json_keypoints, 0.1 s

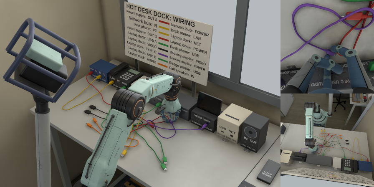R 596 85 16, 3 3 -100, 62 78 4, 28, tips 0 28 102, 17 10 147, -16 10 147. Base. Camera -501 -759 1179, 59 56 -58, 65 -76 -7
{"arm": {"points": [592.5, 82.0, 135.6, 580.7, 66.5, 14.8, 610.7, 104.4, 16.7], "thumb": [0.0, 28.3, 101.9], "index": [16.8, 9.6, 146.7], "middle": [-16.4, 9.5, 146.6]}, "base": [0.0, 0.0, 0.000]}

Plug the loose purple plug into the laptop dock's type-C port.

{"arm": {"points": [592.6, 81.9, 135.6, 581.5, 67.3, 14.8, 610.1, 103.5, 16.6], "index": [13.5, 7.6, 146.7], "middle": [-14.0, 8.0, 146.6]}, "base": [0.0, 0.1, 0.000]}
